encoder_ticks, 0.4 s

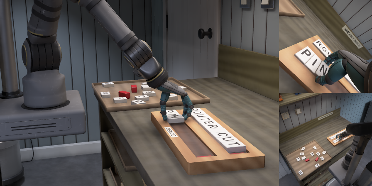R joints 75 23 40 125 49 11 -85, 427 -191 43, 1 0 -100, 100 -4 1, 43, tips 12 10 105, 17 66 106, 3 66 106. Torso joints 518. Base. Camera 99 -1239 369, 20 95 -23, 98 -21 -3
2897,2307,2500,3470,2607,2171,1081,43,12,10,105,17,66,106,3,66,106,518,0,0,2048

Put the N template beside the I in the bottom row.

2900,2310,2503,3471,2608,2168,1078,51,12,5,105,18,71,106,3,71,105,518,0,0,2048
